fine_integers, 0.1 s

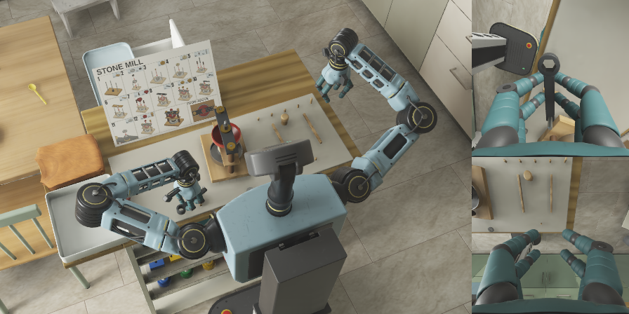R 408 -357 298, 0 0 -100, 1 -100 0, 34, tips 18 -25 131, 19 25 131, -19 24 131, -19 -25 131. L 330 172 67, 0 1 -100, 94 35 0, 10, tips 18 11 131, 19 -15 131, -19 -14 131, -19 12 130. Base. Camera -532 362 1649, 51 -21 -83, -37 -93 1
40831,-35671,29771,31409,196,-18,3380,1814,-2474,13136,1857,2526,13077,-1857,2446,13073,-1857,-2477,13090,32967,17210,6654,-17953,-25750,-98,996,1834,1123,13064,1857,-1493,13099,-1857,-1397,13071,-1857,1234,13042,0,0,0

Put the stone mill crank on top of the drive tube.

40856,-35660,29767,31412,197,-20,3370,1852,-2558,13083,1857,2493,13072,-1857,2364,13073,-1857,-2489,13087,32944,17236,6990,-17937,-25728,-87,0,1834,-477,12313,1857,943,11917,-1857,943,11900,-1857,-952,11891,-1,4,-2
